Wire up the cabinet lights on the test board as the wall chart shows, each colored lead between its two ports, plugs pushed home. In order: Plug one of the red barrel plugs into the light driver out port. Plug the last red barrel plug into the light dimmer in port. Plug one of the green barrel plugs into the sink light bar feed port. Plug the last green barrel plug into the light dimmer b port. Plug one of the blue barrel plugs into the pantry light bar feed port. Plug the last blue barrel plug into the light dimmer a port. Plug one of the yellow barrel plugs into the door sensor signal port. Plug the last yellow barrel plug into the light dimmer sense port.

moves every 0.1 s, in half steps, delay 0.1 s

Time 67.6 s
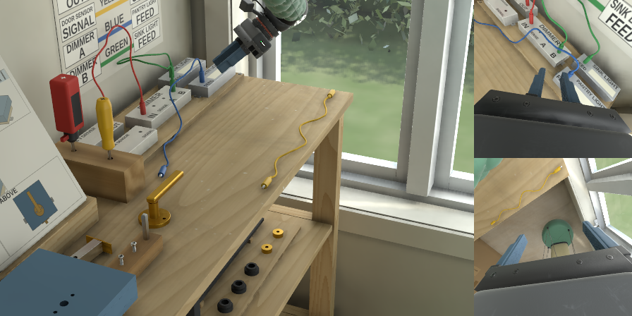C528 R567614667500600500565500576110e645467707 L481673685424559475467498594030e517577587

L461504362504452495500e469524430
L461504362504452495500e470522428
L464504365504454495500e473520428
L463502363504452495500e474518423
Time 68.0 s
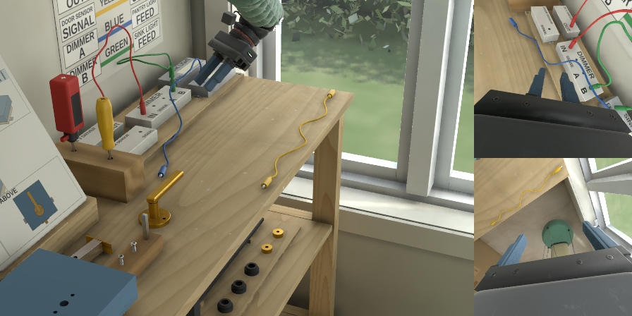C528 R567614667500600500565500576110e645467707 L473674657438563454438497578030e507579570

L464502367504452495500e478518424
L464504367504454495500e481518424
L465504370504456495500e484516424
L465504370504454495500e487516423
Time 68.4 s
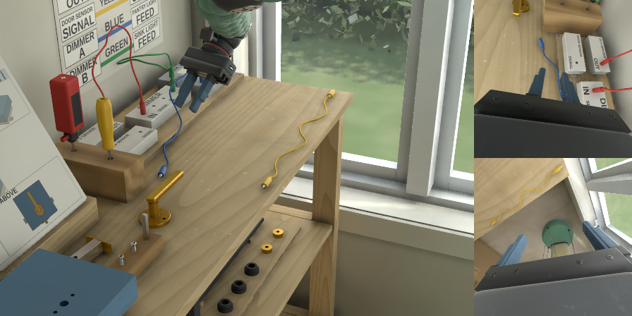C528 R567614666500600500565500576110e645467707 L466675630458566438416497554030e501580551

L469508384504454495500e494520437
L474522401504456495500e502528456
L481534424502462497500e509532479
L491538457501472498500
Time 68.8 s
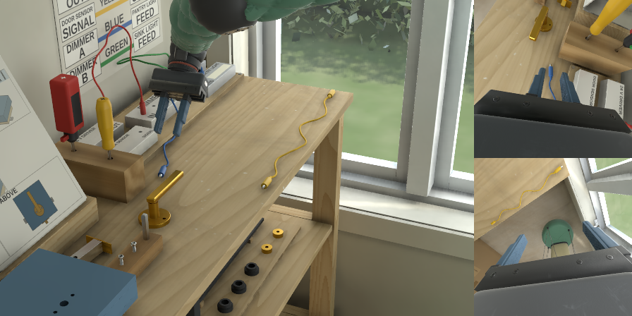C528 R567614666500600500565500576110e645467707 L459678606482570431403499524030e498583533

L496530482503480500500
L502516497
L503502500500498500500
L503496500
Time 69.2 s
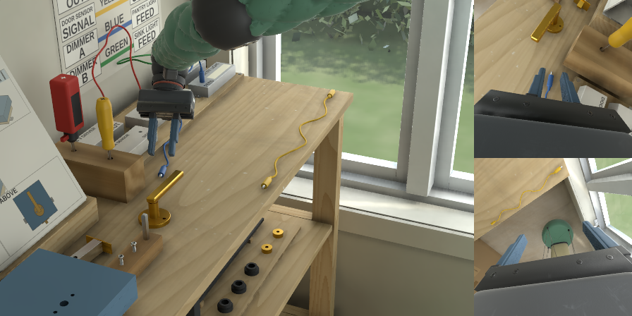C528 R567614666500600500565500576110e645467707 L457685600493571430400500509030e499587531

hold
hold
hold
L505494504
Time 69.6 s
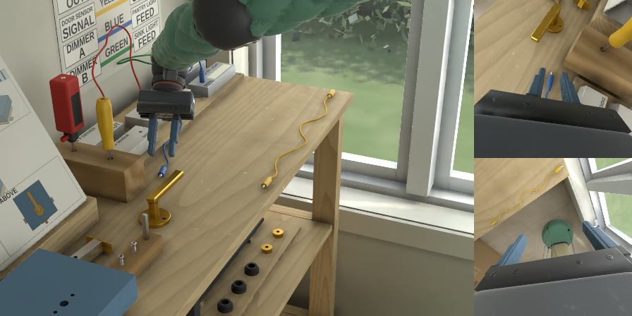C528 R567614666500600500565500576110e645467707 L457685599493571429400500509030e499587531

L503494505
hold
hold
hold
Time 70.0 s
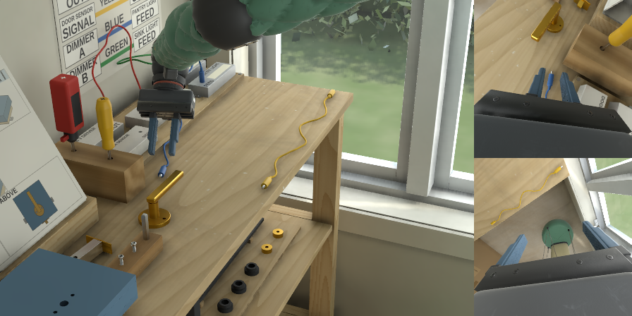C528 R567614666500600500565500576110e645467707 L457685600493571429400500509030e499587532

L503504500
L503512500
L503520500
L503522500
